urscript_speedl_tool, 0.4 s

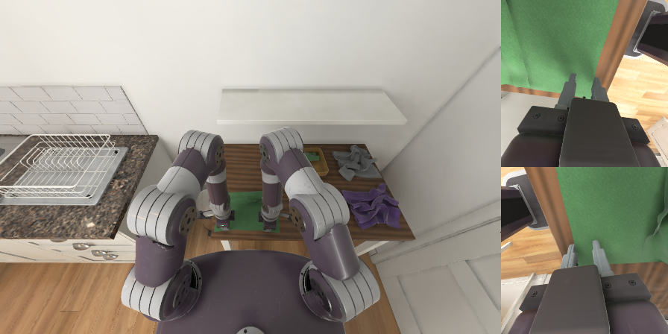R 77 818 301, 0 100 1, -1 -1 100, 31. L -111 816 306, 0 100 -1, -1 -1 -100, 31. Base. Head 0 52. Camera 841, 0 79 61, 100 0 0

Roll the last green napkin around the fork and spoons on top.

speedl(in_tool([0.000, 0.002, 0.015, 0.00, 0.00, 0.00]), a=5) # right
rq_move(171) # right
speedl(in_tool([0.001, 0.000, 0.013, 0.00, 0.00, 0.00]), a=5) # left
rq_move(170) # left
set_base([0.000, 0.000, 0.000])
set_head([0.00, 0.00])
